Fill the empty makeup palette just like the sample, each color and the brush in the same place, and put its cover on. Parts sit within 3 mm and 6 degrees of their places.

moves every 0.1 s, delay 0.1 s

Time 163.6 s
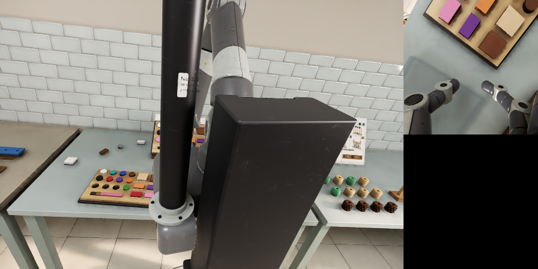C528 R492654442484599496444494583039t500467676i530623659m500530678r470624657e520489436

R562500513501498498500
R563501510501498498500
R563501506501498498500
R562500503501498498500
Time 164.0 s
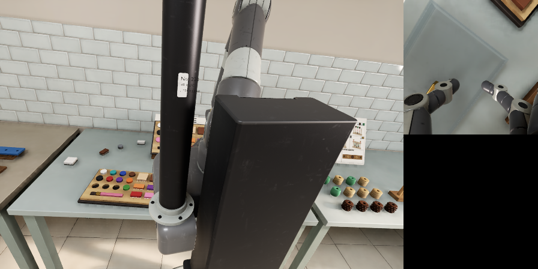C528 R520654447486599497441494581039t500467676i530623659m500530678r470624657e540488433

R563500499502497497500e533498489
R563500496
R562500492501498498500
R562500489501498498500
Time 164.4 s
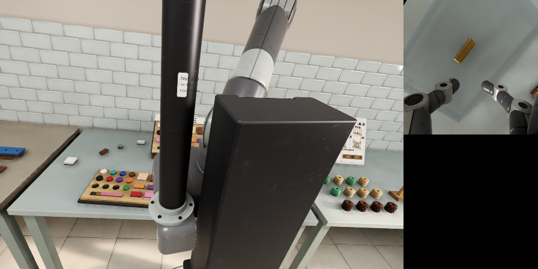C528 R548654445489599499438494578039t500467676i530623659m500530678r470624657e557488427

R561500486501498498500
R560500483501498498500
R560500480501498498500
R559500478501498498500
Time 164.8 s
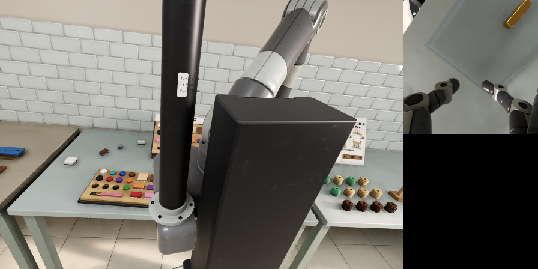C528 R575654437491600500435494576039t500467676i530623659m500530678r470624657e573489415

R559500477502498498500
R558500474501498498500
R557500473501498498500
R556501472501498498500
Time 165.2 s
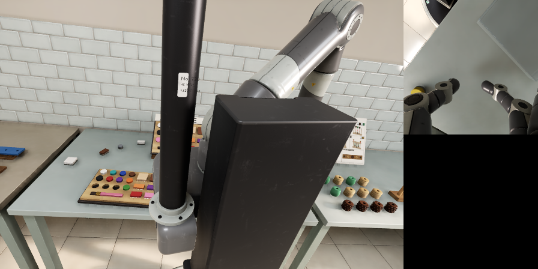C528 R600654426493600502432494573039t500467676i530623659m500530678r470624657e587491400

R554503472501498498500e523509471
R550505474501498498500e521511474
R539509479501499498500e518513480
R526512486501499499500e514513488
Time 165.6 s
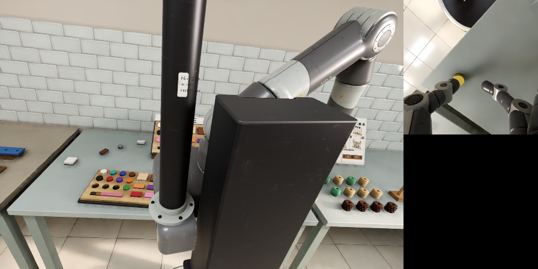C528 R622656415495600504430494571039t500467676i530623659m500530678r470624657e597496388

R512511493e509510497
R504507498500500499500e504505502
Re501502502
hold
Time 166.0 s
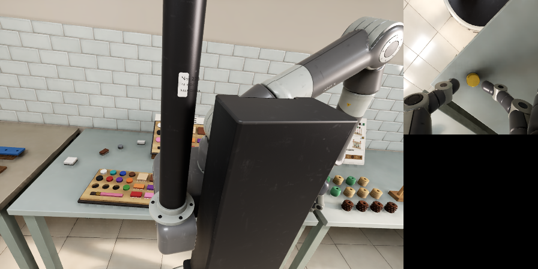C528 R625660413496600504430494571039t500467676i530623659m500530678r470624657e599499387

R499500500
hold
hold
hold
R498503502
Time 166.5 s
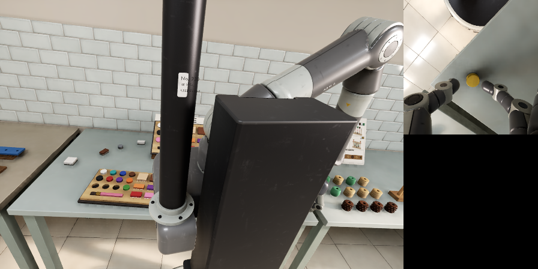C528 R625660413496600504430494571039t500467676i530623659m500530678r470624657e599499387

R497507504
R497510504
R499510502t500504500i500502498m500495500
R500507500t500505500m500494500
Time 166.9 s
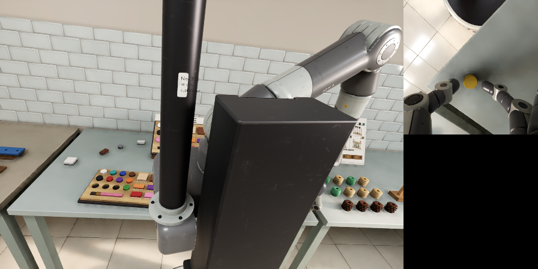C528 R624663414496600504430494571039t500468676i530623659m500530678r470624657e601502389

R500504499t500505500m500494500
R499502500t500505500m500494500
R500501500t500505500m500494500
R500501500t500505500m500494500
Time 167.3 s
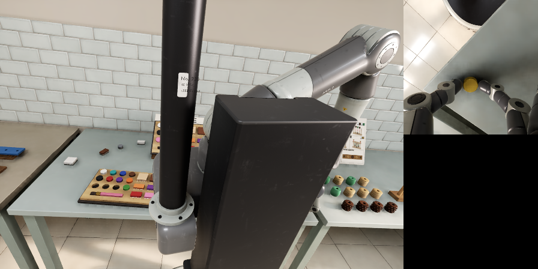C528 R624665414496600504430494571026t500473676i530622659m500523679r470624657e601503390

Rt500501500i500502498m500496499
Rt500502499i500499500m500494497r500495504
Ri500498502r500493506
R499499500i500498502m500495498r500493506
